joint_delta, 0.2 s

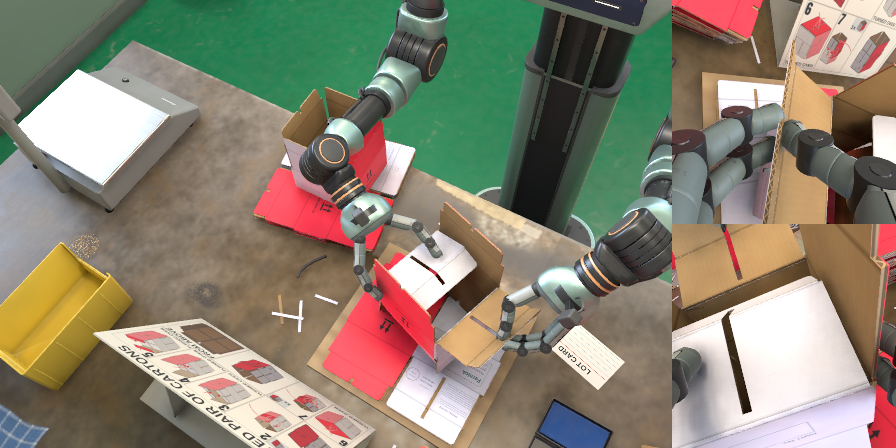R joints 11 1 89 61 -77 36, 551 -48 206, 30 84 -45, 85 -45 -27, 104, tips 0 -61 146, 12 60 147, -12 60 147. L joints 8 3 110 29 -76 95, 582 150 244, 61 -43 -67, -16 -89 43, 0, tips 0 5 145, 12 -8 145, -12 -8 146. Torso joints 893. Base. Camera 943 203 1151, -37 -36 -85, -55 83 -12

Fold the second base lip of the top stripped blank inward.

R485481516460518448499t500500500i500500500m500500500 L484497516484507517500t500472482i500525485m500526485
